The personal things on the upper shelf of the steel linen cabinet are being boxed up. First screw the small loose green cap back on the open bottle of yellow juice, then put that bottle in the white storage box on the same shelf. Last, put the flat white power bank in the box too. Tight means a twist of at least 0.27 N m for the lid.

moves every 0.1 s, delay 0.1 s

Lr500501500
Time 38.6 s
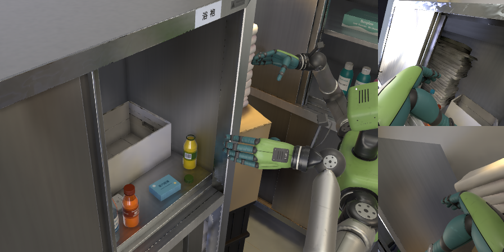C536 R580675593431525432428463559096t515488623i521606624m504606625r487607622l472604602e675737647 L543663466448536578585534541096t515512623i521394624m504394625r487393622l472396602e580720383

L499501501501502495500t500494501i500506501m500506500r500506500l500504502
L497503502504505488500t500489501i500511501m500512500r500512500l500509504
L494505503507509479500t500488501i500512501m500512500r500512500
L492508504509513470500t500494500i500505500m500505500r500505500
L490510506511516464500t500499500i500499500r500504500l501503502
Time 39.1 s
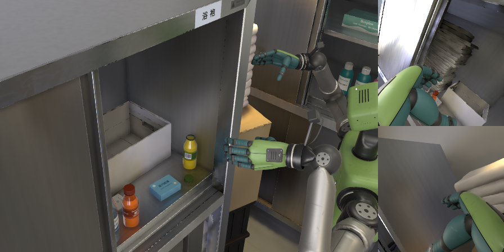C536 R580675593431525432428463559096t515488623i521606624m504606625r487607622l472604602e675737647 L542666468471541586595502531078t515500624i521407626m504406625r488406622l472404606e576719387

L490511507511516463500t500489501i500505500m500503500r500502500
L490511507511516462500t500498500i500502500m500503500
L490513507512515461500t500492500i500503500
L490515508512514461500t500504499i500499500
L491515509512514460500
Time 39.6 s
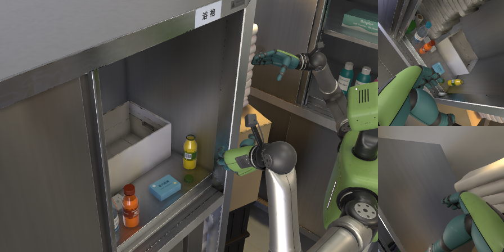C536 R580675593431525432428463559096t515488623i521606624m504606625r487607622l472604602e675737647 L539672472525523594574433497069t515493625i521409626m504408625r488408622l473407608e567721395

L492516511512513461500
L492517511512511461500
L493518512512510459500
L494518513512509459500
L495518513511508460500
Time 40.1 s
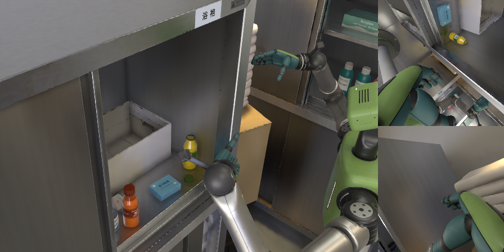C536 R580675593431525432428463559096t515488623i521606624m504606625r487607622l472604602e675737647 L536679479544474586502405470074t515498624i521409626m504408625r488408622l473407608e562733401

L495518513511507460500e504528500
L496519515510506459500e508529497
L497520516509505458500
L498520517509505458500
L498519517508504458500
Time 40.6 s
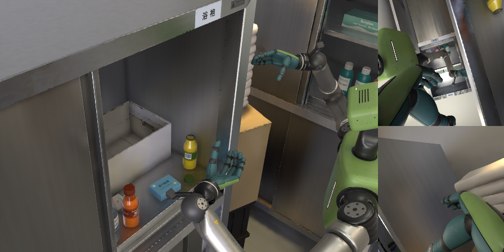C536 R580675593431525432428463559096t515488623i521606624m504606625r487607622l472604602e675737647 L533688487514435575432439460074t515498624i521409626m504408625r488408622l473407608e567749399

L497519518507502458500
L497520520506502457500
L497520521504502457500e518518491
L497519521503501458500e517513491
L497520522502500457500
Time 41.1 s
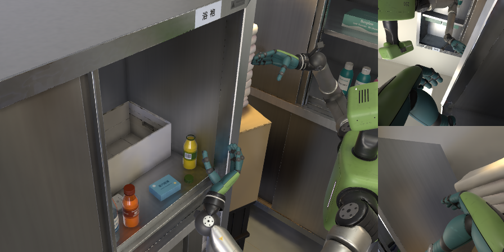C536 R580675593431525432428463559096t515488623i521606624m504606625r487607622l472604602e675737647 L529699498462440570409512461074t515498624i521409626m504408625r488408622l473407608e576761395

L495520524501500456500
L493520526500500457500
L492521528500500457500
L491521528499500457500
L489521529498500457500
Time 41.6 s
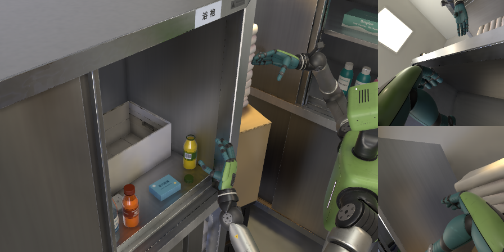C536 R580675593431525432428463559096t515488623i521606624m504606625r487607622l472604602e675737647 L525712512431490572448575460074t515498624i521409626m504408625r488408622l473407608e578769398

L487522530498501458500
L485523532498501457500
L482523533499501456500
L480523533500501457500
L477524533501501457500
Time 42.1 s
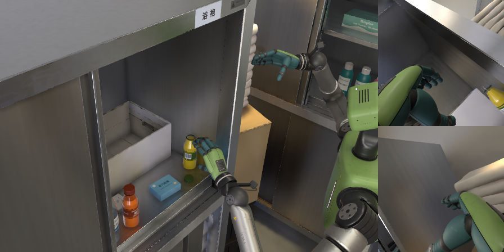C536 R580675593431525432428463559096t515488623i521606624m504606625r487607622l472604602e675737647 L517728530449546573517588456074t515498624i521409626m504408625r488408622l473407608e568776419

L474524533502500457500
L471525533501502457500
L468525533499506458500
L469522531498511460500e477478540
L473520529498515461500
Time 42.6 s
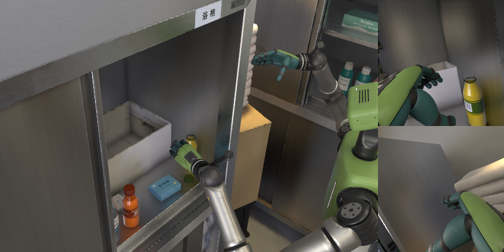C536 R580675593431525432428463559096t515488623i521606624m504606625r487607622l472604602e675737647 L505743549506569572571548448074t515498624i521409626m504408625r488408622l473407608e557770442

L479517526501514463500
L485516524504510463500
L491514520505506468500
L495511514504502477500
L497507508502499486500
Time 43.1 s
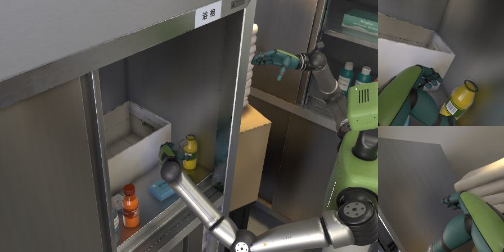C536 R580675593431525432428463559096t515488623i521606624m504606625r487607622l472604602e675737647 L501750561557545569576503435074t515498624i521409626m504408625r488408622l473407608e553763462

L498503503501499495500
hold
hold
hold
L506502505
L512505510
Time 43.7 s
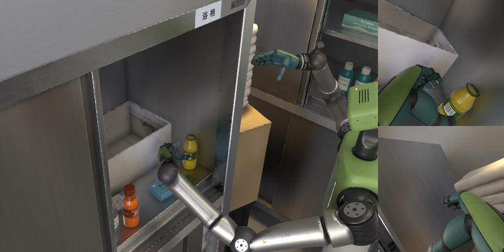C536 R580675593431525432428463559096t515488623i521606624m504606625r487607622l472604602e675737647 L500751562558542570577500436074t515498624i521409626m504408625r488408622l473407608e553763463

L517508516
L519509518
L517509517
L513507514
L509507511499500500500
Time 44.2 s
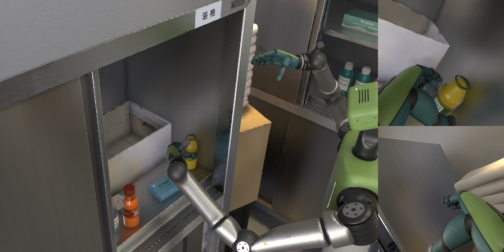C536 R580675593431525432428463559096t515488623i521606624m504606625r487607622l472604602e675737647 L510755570558542570577500436074t515498624i521409626m504408625r488408622l473407608e556769465

L507505509
L505503505
hold
L500500500
Lt500496500i500501500m500503500r500503500l500502501
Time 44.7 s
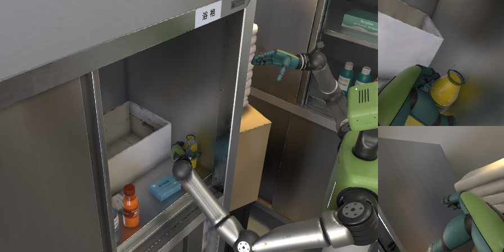C536 R580675593431525432428463559096t515488623i521606624m504606625r487607622l472604602e675737647 L512757573558543569577500436074t515498624i521409626m504408625r488408622l473407608e557770466

Lt500494500i500504500m500505500r500505500l500504501
Lt500494500m500505500r500505500l500504501
Lt500494500i500504500m500505500r500505500l500505501
Lt500495500i500504500m500505500r500505500l500506500
Lt500495500i500504500m500505500r500505500
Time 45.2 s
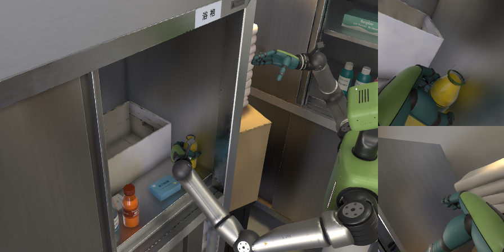C536 R580675593431525432428463559096t515488623i521606624m504606625r487607622l472604602e675737647 L512757573558543569577500436060t515489624i521414626m504415625r488415622l473414609e557770466

Lt500496500i500504500m500499500r500505500l500504500
Lt500496501i500504500m500499500r500505500l500505500
Lt500496501i500505500r500505500l500505500
Lt500496500i500505500r500499500l500505500
Lt500501500i500505500l500505500
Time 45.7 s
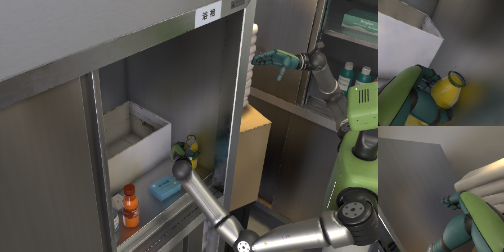C536 R580675593431525432428463559096t515488623i521606624m504606625r487607622l472604602e675737647 L512757573558543569577500436052t515485625i521421626m504415625r488420622l473422609e557770466

Li500502500l500505500
Lt500488498i500506499m500504499r500502500l500498500
Lt502473494i500512498m500507499r500503500
Lt503465490i499518496m500509498r500505499
Li499519496r500505499
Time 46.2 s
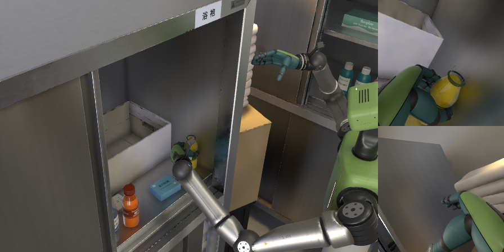C536 R580675593431525432428463559096t515488623i521606624m504606625r487607622l472604602e675737647 L512757573558543569577500436046t516481624i521422625m504418625r487420622l473422609e557770466

Lt502468490i499522495m500510498r500506499l500502500
hold
hold
L497494496500496500500
L495488490500491500500
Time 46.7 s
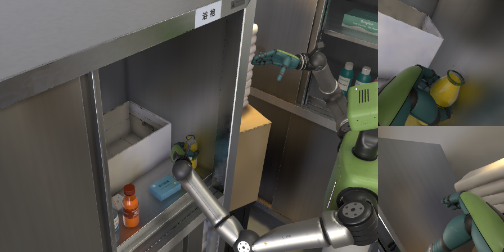C536 R580675593431525432428463559096t515488623i521606624m504606625r487607622l472604602e675737647 L512756573556543571578499438045t516481624i520423625m504419625r487421621l473424609e557770465

L492482483501487500500
L489481478500485500500
L486482475500483501500
L486485473500482501500e500500473
L486487472500482500500
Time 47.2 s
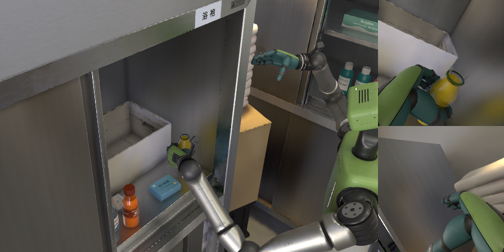C536 R580675593431525432428463559096t515488623i521606624m504606625r487607622l472604602e675737647 L504747561533543584593500463045t516481624i520423625m504419625r487421621l473424609e556771452

L487488473500482499500
L486490473501482500500
L487491473500483500500
L487493473500483500500
L487493474500483500500
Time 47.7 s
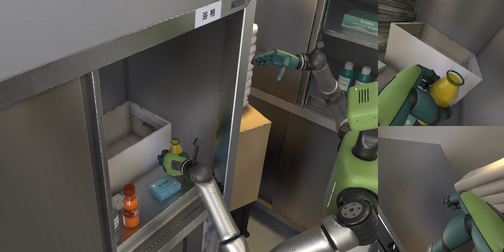C536 R580675593431525432428463559096t515488623i521606624m504606625r487607622l472604602e675737647 L495742547503542591600500496045t516481624i520423625m504419625r487421621l473424609e558772444

L487495473500482500500
L487496473500482500500t501468491
L487498473500482500500
L487498474500482500500
L488500474500483500500
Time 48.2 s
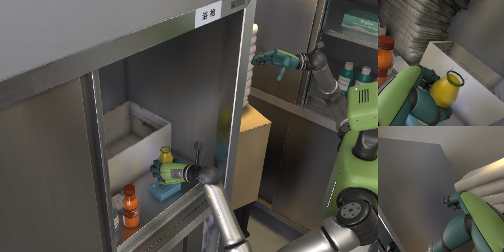C536 R580675593431525432428463559096t515488623i521606624m504606625r487607622l472604602e675737647 L486741532472542586595500530045t514481624i520423625m504420625r487421621l473424609e560775442

L488502475500483500500e502503498
L488505475499482500500e502503499
L488507475499482500500e503505502
L490513478500482500500e505508504
L491519481500483500500
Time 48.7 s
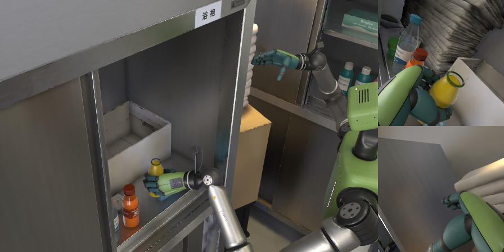C536 R580675593431525432428463559096t515488623i521606624m504606625r487607622l472604602e675737647 L478744518445542572580500560045t514482624i520423625m504420625r487421621l473424609e562778442

L495525489500489500500
L498528496t503467490
L500523499500499500500
L501513500
L501506500
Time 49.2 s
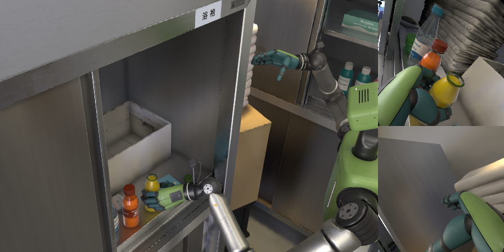C536 R580675593431525432428463559096t515488623i521606624m504606625r487607622l472604602e675737647 L476756515438542567573500568045t514482624i520423625m504420625r487421621l473424609e567784442

hold
hold
L500499500
hold
hold
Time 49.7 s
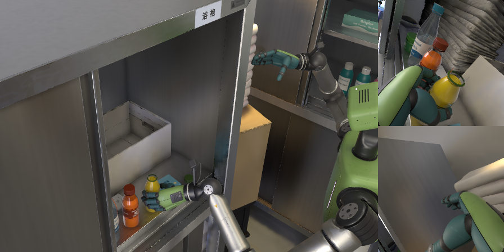C536 R580675593431525432428463559096t515488623i521606624m504606625r487607622l472604602e675737647 L476756515438542567573500568045t515482624i520423625m504420624r487421621l473424609e567784442

hold
hold
hold
hold
hold
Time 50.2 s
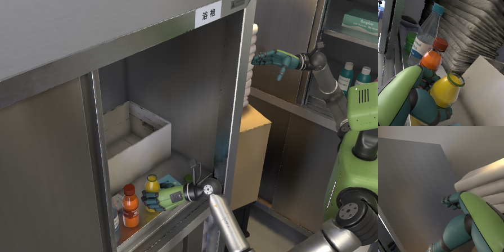C536 R580675593431525432428463559096t515488623i521606624m504606625r487607622l472604602e675737647 L476756515438542567573500568045t515482624i520423625m504420624r487421621l473424609e567784442

Lt502468491i500519496m500507499
L500500500t501484497i500509499m500504500r500502500
Lt500501500i499500500m501500500r500499500
Li500499500m500499500l500499500
Lt500501500i500499500m500498500r500498500l500498500
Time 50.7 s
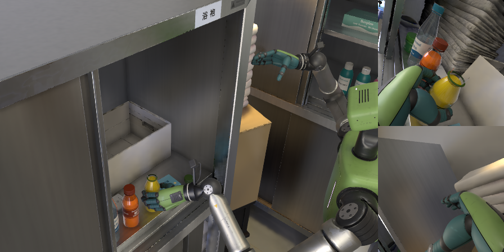C536 R580675593431525432428463559096t515488623i521606624m504606625r487607622l472604602e675737647 L476756515438542567573500568049t515485625i520422625m504419625r487420621l473424609e567784442

Lt500501500i500498500m500498500r500498500l500497500
Lt500502500i500497500m500497500r500497500l500496500
Lt500510499i500491500m500492500r500492500l500489500
Lt500513499i501489500m500488500r500489500
Lt500509500i501493500m500492500r501492500
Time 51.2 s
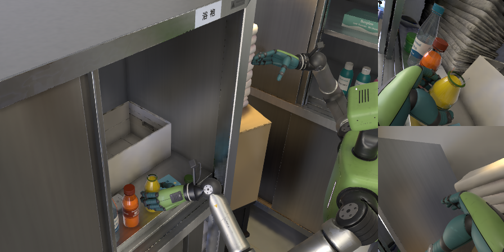C536 R580675593431525432428463559096t515488623i521606624m504606625r487607622l472604602e675737647 L476756515438542567573500568067t515494624i520413625m504410625r487411621l472412609e567784442

Lm500498500r501498500l500497499
Lm500502500l500497499
Li500498500r500500501l500496499
L504497496r500499500l500498500
L510493490i500499500l500499500
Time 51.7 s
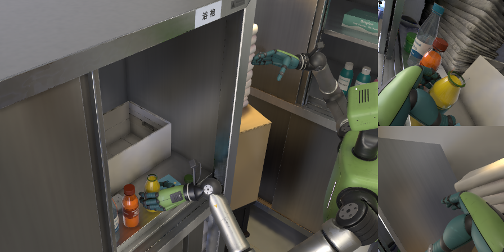C536 R580675593431525432428463559096t515488623i521606624m504606625r487607622l472604602e675737647 L477756514438542567573500568074t515497624i521409625m504408625r488408622l472407608e567784441

L518486482
L525478475
L531481481496505501500e506496472
L537491495490513504500m500501500r500501500l500501500e508495467
L535501510487518505500t500495500i500505500m500505500r500505500l500504501e509496470
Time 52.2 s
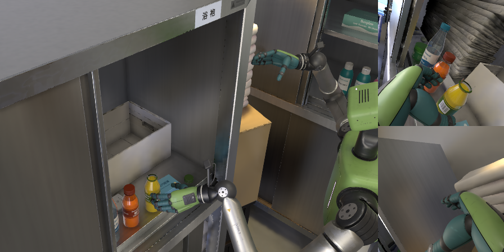C536 R580675593431525432428463559096t515488623i521606624m504606625r487607622l472604602e675737647 L492748505443545569579507561074t515497624i521409625m504409625r488408621l473408608e570784428

L530507520486520505500r500505500e506495478
L524509526486521505500t500499500i500501500m500501500e502493484
L518508528486521506500t500490500i500504500m500503500e498490488
L514507529486522506500t500499500i500501500m500500501l499496499
L510506528486521505500t500492500i500505500m500503500
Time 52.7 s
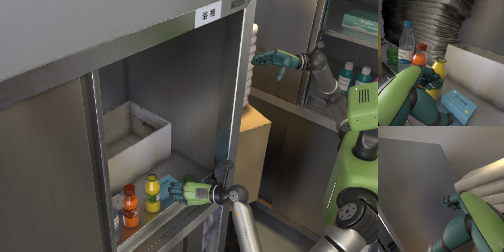C536 R580675593431525432428463559096t515488623i521606624m504606625r487607622l472604602e675737647 L505753518465559573593528522060t515489625i521415625m504414625r488413621l473414610e570779420

R501500497500499499500t500506501i500494501m500494500r500494500l500496502 L507505527486522505500t500504500i500499500m501500500l500497499
R502501491501497498500t500511501i500489501m500488500r500488500l500491504 L505504527486522505500m500500499l500498499
R502501483502494497500t500508501i500493501m500489500r500489500 L503503525486521504500m500499500
R503501476502491496500t500505500i500495500m500495500r500495500 L502502525486521505500l499498499
R504501469502490495500t500505501r500498500l500498501 L501502523487521505500l499498499
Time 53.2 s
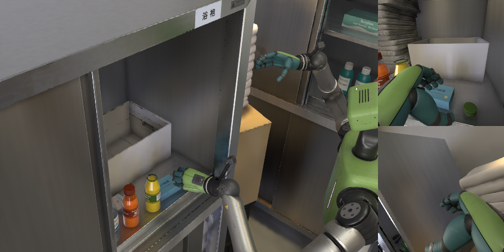C536 R582675585438529427422466552082t515498624i521596626m504595625r488595622l472596606e671735647 L510756533486575564589538475064t515493625i521414626m504413625r488413621l473414610e561768422

R504502464503489494500t500517501i500491501m500497500 L500503522487521504500
R502502460503489494500t500503500i500499500m500499500 L499502521486521504500l500498499
R500502460502489495500t500510500i500495500m500496500 L499502519486521505500
R498503459502490496500t500492499i500503499m500501500 L499502518486522505500l500498499
R496503460501492496500m500501500 L499502517486522505500
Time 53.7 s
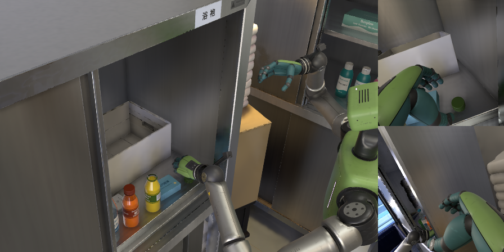C536 R582677564457538418410472534067t515508625i521590626m504592625r488594622l472595607e649731646 L510758543501589545567533434064t515493625i521414625m504413625r488413621l474416611e553757431

R494503460500493496500 L499502515486521505500
R493504461500494497500 L499502513486521505500
R491505461500496497500 L499502511486521505500
R490505462500497498500 L500502510486521505500
R489506465499497499500 L499502509486520505500
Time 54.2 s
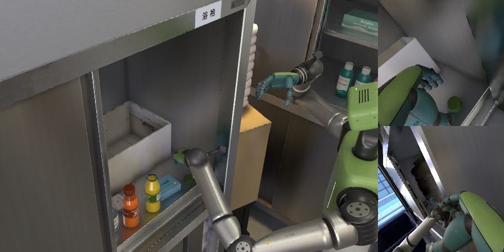C536 R578679542468541414406478525077t515501624i521593625m504593625r488594622l472595607e628725638 L510759549504598518531516406064t515493625i521414625m504413625r488413621l474417611e547747446

R489507470499498499500 L500503508487519504500
R491506477 L500503506489516503500
R494504484499500499500 L500502503492511503500
R497502491 L500501502496506502500
hold
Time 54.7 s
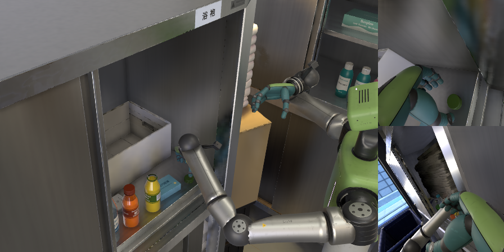C536 R573682531470540413405480523077t515501624i521593625m504593625r488594622l472595607e617723632 L510761551501600500506500400064t515493625i521414625m504413625r488413621l474417611e546740457

R499500499 L500500500
L500499500500500500500
R500500500 L500500500
Lr500501500l498493498
L501506499t500499500r500503500l498497498
L501515498t500493500i500504500m500502500r500505500l499500499e501506494
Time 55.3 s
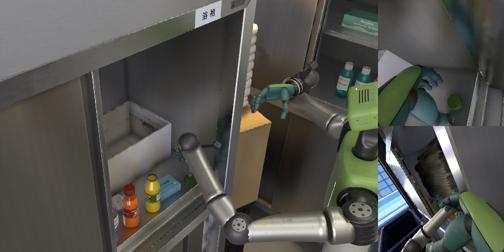C536 R573682530470540413405480523077t515501624i521593625m504593625r488594622l472595607e617723632 L510761551500600500505500400064t515493625i521414625m504413625r488413621l474415610e546741457

L501522498t500498500i500502500m500503500r500502500l499497499e501509494
L500523499500501501500i500501500m500501500r500502500l499498498
L500521499t500491499i500505500m500503500l499498498
L500518499t500498500i500503500l499496499
L500512499t500494500i500504500m500503500r500501500l500500499
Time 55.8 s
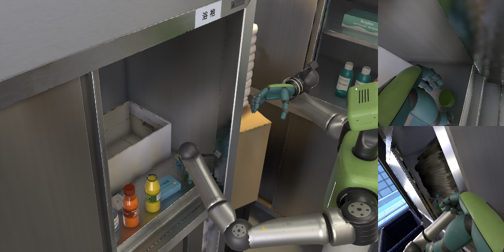C536 R573682530470540413405480523077t515501624i521593625m504593625r488594622l472595607e617723632 L511772550500600500505500400053t515485624i521419626m504417625r488417621l473416610e547746454

Lt500503500i500499500l500501500
Li500499500l500500499
Lt500498500i500504500m500503500r500503500l500501500
Lt500496500m500505500r500505500l500504500
Li500505500m500505500r500505500l500505500
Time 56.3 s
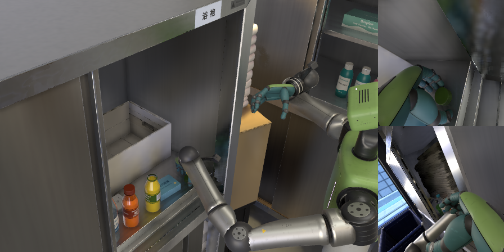C536 R573682530470540413405480523077t515501624i521593625m504593625r488594622l472595607e617723632 L511774550500600500505500400047t515484624i521423626m504421625r488421621l473417609e547747454

Lt500496500i500505500m500505500r500505500l500504500
Lt500496500i500506500m500505500r500505500l500504500
Lt500496500i500506500m500505500r500505500l500505500
Lt500496500i500506500m500505500r500505500
Lt500496500i500506500m500505500r500505500l500505500
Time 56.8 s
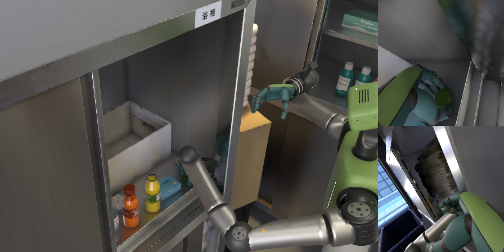C536 R573682530470540413405480523077t515501624i521593625m504593625r488594622l472595607e617723632 L511774550500600500505500400034t515479624i521431626m504429625r488429621l472425609e547747454

Lt500501500i500501500m500505500r500505500l500505500
Lm500505500r500505500l500505500
Lt500493499i500505499m500501500r500506500l500507500
Lt501483497i500509498m500501499l500507500
hold
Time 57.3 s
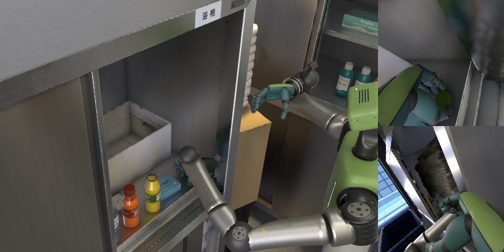C536 R573682530470540413405480523077t515501624i521593625m504593625r488594622l472595607e617723632 L511774550500600500505500400030t515478624i521433626m504432626r488437621l472434609e547747454

Lt501484496i499509497m500504498
Lt502484496i499510497m500505498
hold
hold
R497506495500500498500 L497491501500495500500
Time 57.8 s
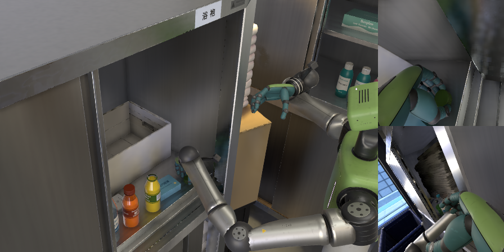C536 R573682530470540413405480523077t515501624i521593625m504593625r488594622l472595607e617723632 L511774550500600500505500400029t515476624i521433625m504432625r488438621l472436609e547747454

R493512489499501495500 L492481501500490500500
R489520483497502493500 L483472500500484500500
R485526478496503492500 L474466498500480500500
R482530477495505493500 L469463494500478500500
R480534476494507495500 L467462489500476500500
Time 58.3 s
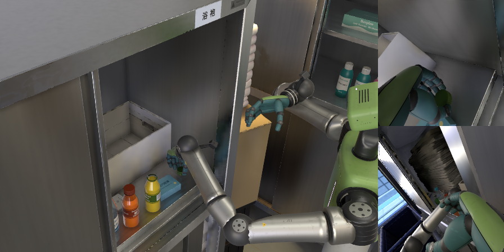C536 R566694521471538412404493529077t515501624i521593625m504594625r488594622l472595607e609727626 L500759550500600500535500406029t515476624i521433625m504432625r488438621l472436609e545737457

R478535478494508497500 L469464485500475500500e498472500
R477534480494509498500 L473466482500475501500t501483496i499512497m500506498
R476534483494510499500 L477469479500475501500
R475534485495510501500e488527480 L480472477500475500500
R472534488495511502500e491528480 L483474477500475500500
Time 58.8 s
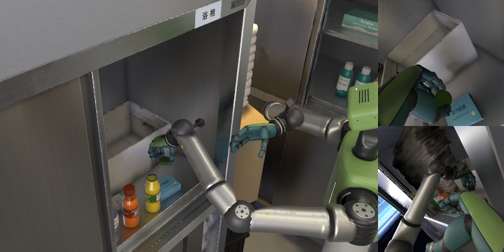C536 R552712511457529414411499545077t515501624i521593625m504594625r488594622l472595607e600741615 L485741540500600500574500433029t515476624i521433626m503432625r488438621l472436609e545724456

R471534491494513502500e492530479 L486476477499475500500
R470533493495514502500e494529479 L488480477499476500500
R469531495496514503500e496528479 L490482478500476501500
R467530498496514503500e497526479 L492485479500475501500t501482495m501506498
R465530500496515503500e498524479 L494487480499475500500
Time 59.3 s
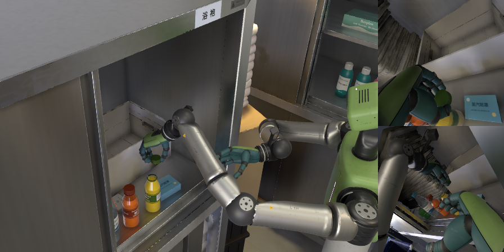C536 R534730508435519426425500566077t515501624i521593625m504594625r488594622l472595607e596757603 L479729527500600500597500475029t515476624i521433626m504432625r488438621l472436609e546715455

R466526503497516503500e497519479 L495489482499476500500t501480494i500514496
R466525504497516503500e496516478 L496491483500475500500t501479494m501507498
R466523505498516502500e496513477 L497493485500475500500
R466521506499516501500e495509476 L498496487500476500500
R467518507499516500500e493505475 L498498488499476500500
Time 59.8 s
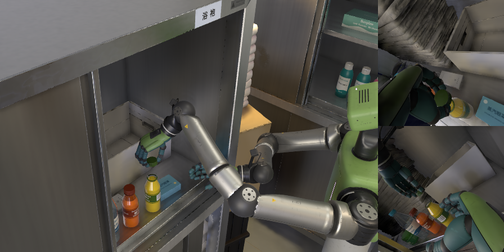C536 R515743512416513448447500585077t515501624i521593625m504594625r488594622l472595607e594765591 L476725519500600501598500522028t514476624i522433626m505431625r488438621l472436609e547710459

R468516506500516500500e492502473 L499500489499475499500
R469514505501516498500e491499470 L500502492500475499500
R470512504501516497500e488490471 L499504493500475500500
R473509501501514496500e486481473 L499505495499477500500
R478506500501513496500e486477475 L500506497499479500500
